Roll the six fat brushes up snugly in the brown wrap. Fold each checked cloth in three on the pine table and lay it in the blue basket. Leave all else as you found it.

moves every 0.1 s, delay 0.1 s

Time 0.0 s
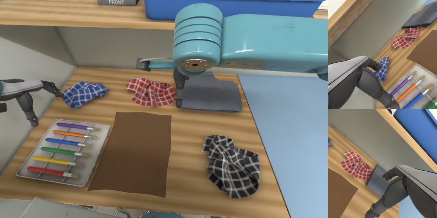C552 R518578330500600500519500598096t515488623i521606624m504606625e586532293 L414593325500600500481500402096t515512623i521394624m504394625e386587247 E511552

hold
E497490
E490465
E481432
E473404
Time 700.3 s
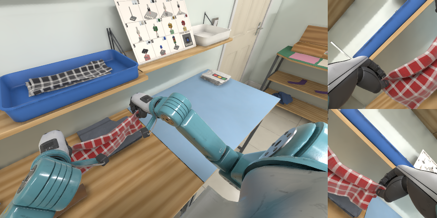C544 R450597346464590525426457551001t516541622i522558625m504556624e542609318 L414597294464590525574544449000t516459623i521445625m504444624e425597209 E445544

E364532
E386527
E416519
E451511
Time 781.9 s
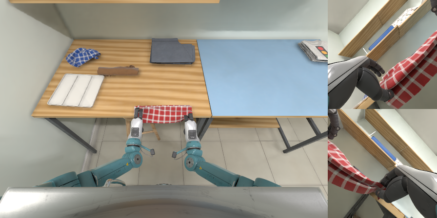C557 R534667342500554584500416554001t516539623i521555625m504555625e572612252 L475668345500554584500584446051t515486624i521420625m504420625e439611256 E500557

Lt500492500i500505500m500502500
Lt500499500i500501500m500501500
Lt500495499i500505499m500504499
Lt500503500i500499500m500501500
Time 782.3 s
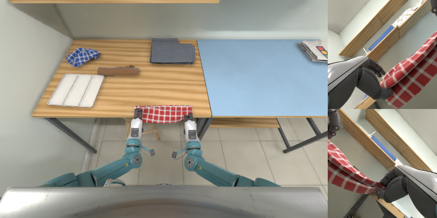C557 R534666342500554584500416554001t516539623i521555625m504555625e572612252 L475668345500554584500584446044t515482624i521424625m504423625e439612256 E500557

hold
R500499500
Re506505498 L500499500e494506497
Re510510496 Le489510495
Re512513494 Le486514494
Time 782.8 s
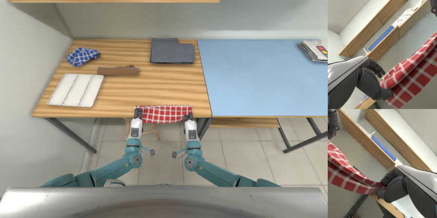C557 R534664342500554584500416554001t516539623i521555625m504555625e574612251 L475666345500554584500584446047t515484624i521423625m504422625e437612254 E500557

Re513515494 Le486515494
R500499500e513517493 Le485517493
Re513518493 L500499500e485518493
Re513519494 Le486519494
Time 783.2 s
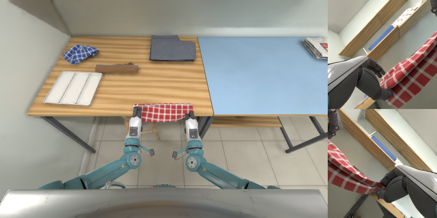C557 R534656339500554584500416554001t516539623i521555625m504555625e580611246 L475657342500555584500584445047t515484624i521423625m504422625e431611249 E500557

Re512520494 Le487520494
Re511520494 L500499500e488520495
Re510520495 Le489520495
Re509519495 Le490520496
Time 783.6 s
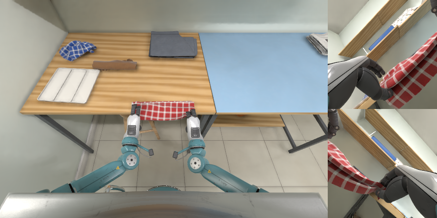C557 R534648337500554584500416554001t516539623i521555625m504555625e585612241 L475649340500555584500584445047t515484624i521423625m504422625e426611244 E500557

Re508518496 Le492518497
R500500500e507516497 L500500501e494516498
R500501500e505513498 Le495514498
Re504511498 L500501500e496511499
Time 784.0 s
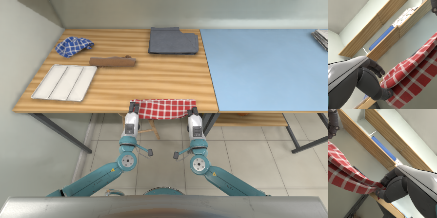C557 R534641334500554584500416554001t516539623i521555625m504555625e587611237 L475642337500554584500584446047t515484624i521423625m504422625e422611240 E500557

Le497507499
R500501500
hold
hold
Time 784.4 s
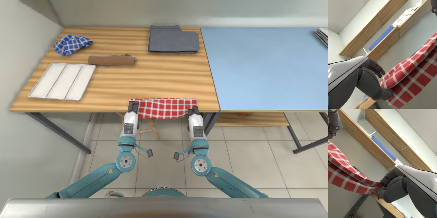C557 R534639334500554584500416554001t516539623i521555625m504555625e588611236 L475640337500554584500584446047t515484624i521423625m504422625e422611239 E500557

L500501500
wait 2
L500501499501499500500t500502500i500497500m500498500
L500502498503499500500
L500503497504499500500t500504500i500496500m500496500
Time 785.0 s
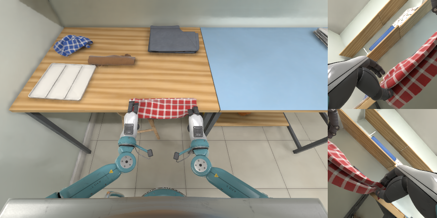C557 R534639334500554584500416554001t516539623i521555625m504555625e588611236 L475640336500553585500585447050t515485624i521421625m504421625e422611239 E500557

L500503497505500500500t500504500i500497500
L500503497505500500500t500504500i500497500m500497500
L500503497505500500500t500504500i500496500m500496500
L500503496505500500500
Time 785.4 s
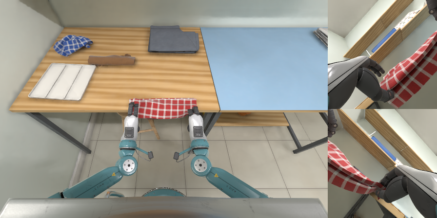C557 R534639334500554584500416554001t516539623i521555625m504555625e588611236 L475641335499546589500589454058t515490624i521417625m504417625e423611240 E500557

L500502496504500500500t500504500i500495500m500495500
L500502497504500500500i500497500
L500502497505500500500t500505500i500495500m500495500
L500503497505500500500i500497500m500497500
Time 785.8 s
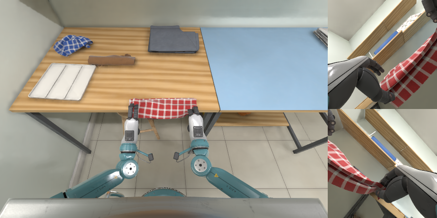C557 R534639334500554584500416554001t516539623i521555625m504555625e588611236 L475642334499540592500592460067t515494624i521412625m504412625e425611241 E500557

L501503499504500500500t500505500i500495500m500495500
L501504500504500500500m500497500
L500504500504500500500t500505500i500495500m500495500
L499504501504500500500
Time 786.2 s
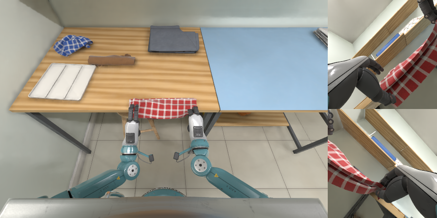C557 R534639334500554584500416554001t516539623i521555625m504555625e588611236 L475643333499534594500594466077t515499624i521407626m504407625e427612242 E500557

L500504501503500500500t500505500i500496500m500495500
L501504501503500500500t500504500i500497500
L500505500504500500500t501505500i500496500m500495500
L499505500504500500500i500496500
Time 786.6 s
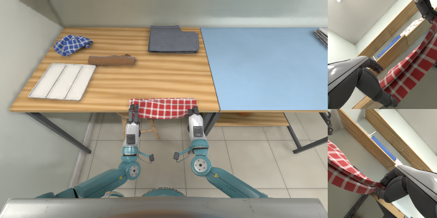C557 R534639334500554584500416554001t516539623i521555625m504555625e588611236 L475645334499528596500596472090t515506624i521401626m504401625e430612245 E500557

L500504501503500500500t500504500i500496500m500496500
L501504500503500500500t500503500i500497500m500496500
L500504500504500500500t500504499i500497499m500495500
L500503501503500500500m500497500
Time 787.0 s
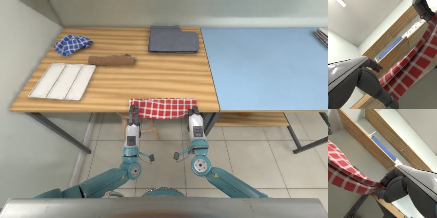C557 R534639334500554584500416554001t516539623i521555625m504555625e588611236 L475646334500523597500597477096t515510624i521398625m504396626e433612247 E500557

L500502503
L500501505
L500500506
L500500506
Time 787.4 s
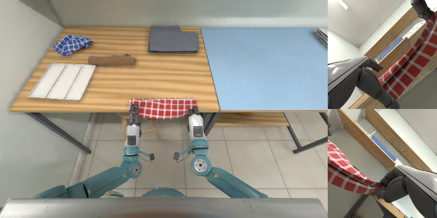C557 R534639334500554584500416554001t516539623i521555625m504555625e588611236 L475647336500522597500597478096t515511623i521398625m504395625e435612249 E500557

L500500506
L500500506
L500500506
L500500506
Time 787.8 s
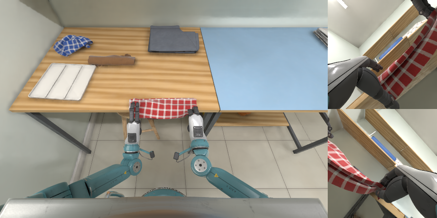C557 R534639334500554584500416554001t516539623i521555625m504555625e588611236 L475647339500522597500597478096t515511623i521398625m504395625e436612250 E500557

L500500505
L500500505
L500500506
L500500506
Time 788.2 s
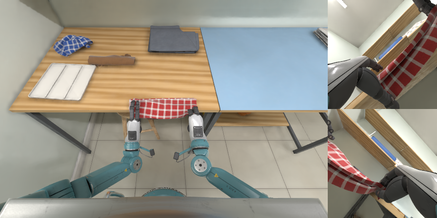C557 R534639334500554584500416554001t516539623i521555625m504555625e588611236 L475647341500522597500597478096t515511623i521398625m504395625e437612252 E500557

L500500506
L500500506
L500500506
L500500506
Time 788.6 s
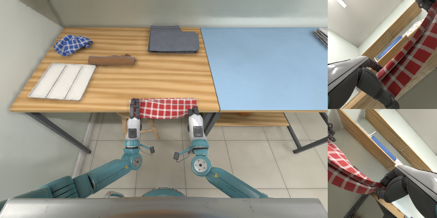C557 R534639334500554584500416554001t516539623i521555625m504555625e588611236 L475646344500522597500597478096t515511623i521398625m504395625e438611254 E500557

L500500506
L500500505
L500500504t500498501i500499500m500502500
L500499502t500497501i500501500m500501500
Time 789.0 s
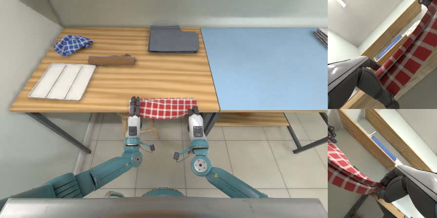C557 R534639334500554584500416554001t516539623i521555625m504555625e588611236 L475646346500522597500597478096t515511624i521398625m504396625e439611256 E500557

L500498500t500492502i500504501m500503500
L500498499t500498501i500501500m501500500
L500497499t500496501i500502500m500502500
L500497499t500500499m500502500
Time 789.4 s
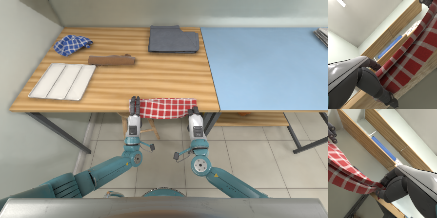C557 R534639334500554584500416554001t516539623i521555625m504555625e588611236 L475645345500522597500597478091t515506625i521401626m504397625e438611255 E500557

L499498498t500497500i500503500m500505500
L499498498i500503500m500505500
L500498499t500496500i500503500m500505500
L501497499i500503500m500505500
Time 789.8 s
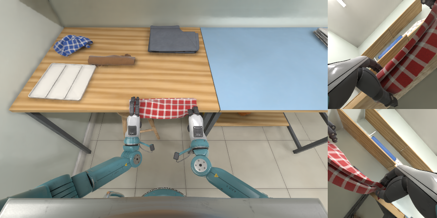C557 R534639334500554584500416554001t516539623i521555625m504555625e588611236 L475644345500522597500597478084t515503625i521405626m504403625e437611254 E500557

L500497498t500497500m500505500
L500497498t500497500i500502500m500505500
L500497499501500500500t500497500i500502500m500505500
L500497499t500497500i500502500m500504500
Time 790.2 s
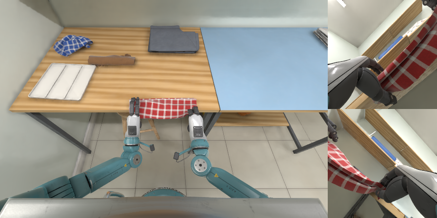C557 R534639334500554584500416554001t516539623i521555625m504555625e588611236 L475643344500522598500598478075t516498625i521408626m504409625e436611253 E500557

L500498499t500497500i500502500m500504500
L499498497499500500500i500502500
L500498495t500497500i500502500m500502500
L500499494i500502500m500502500
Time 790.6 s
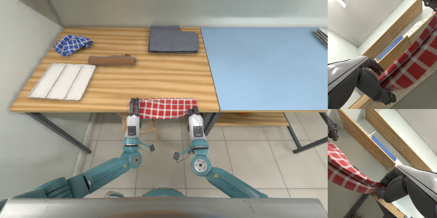C557 R534639334500554584500416554001t516539623i521555625m504555625e588611236 L475642343500523597500597477069t516496625i521410626m504413625e434611252 E500557

L500499494499500500500t500497500i500502500m500502500
L500498494i500503500m500503500
L500499495t500497500
L500499495499500500500i500502500m500502500
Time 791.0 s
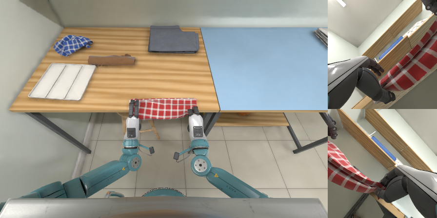C557 R534639334500554584500416554001t516539623i521555625m504555625e588611236 L475642340499524597500597476064t516493625i521413626m504415625e432612250 E500557

L500499494t500497500i500503500m500502500
L500499494t500497500
L500499495499500500500i500503500m500503500
L500498495t500497500i500503500
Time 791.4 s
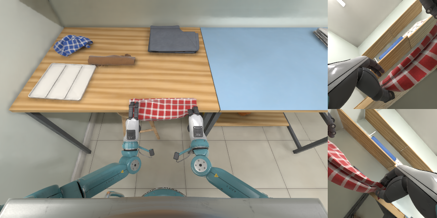C557 R534639334500554584500416554001t516539623i521555625m504555625e588611236 L475641338500525597500597475057t516489625i521416626m504418626e430612248 E500557

L500499494t500501500i500499500m500501500
L500499494499500500500t500497499i500501499m500502499
L500499494t500499500i500502500m500502500
L500498495t500497500i500504500
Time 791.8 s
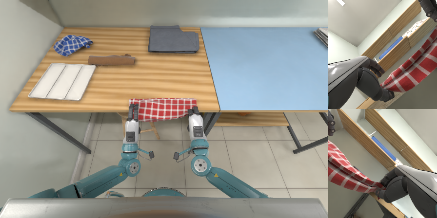C557 R534639334500554584500416554001t516539623i521555625m504555625e588611236 L475641335500527596500596473053t516487625i521418626m504420625e429612245 E500557

L500499497t500496500m500502500
Lt500490499i500506499m500504499
Lt500498500i500502500m500501500
Lt499502500i501500500m500498500
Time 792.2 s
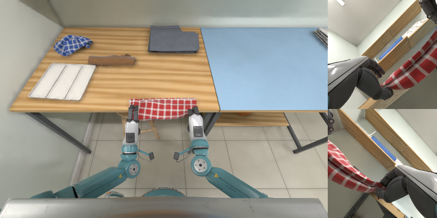C557 R534639334500554584500416554001t516539623i521555625m504555625e588611236 L475641335500526596500596474044t516482624i521422625m504423625e428612245 E500557

hold
Li500499500
hold
Lt500499500i500501500
L500499500499500500500
L500497500497500500500t500494500i500503500m500501500
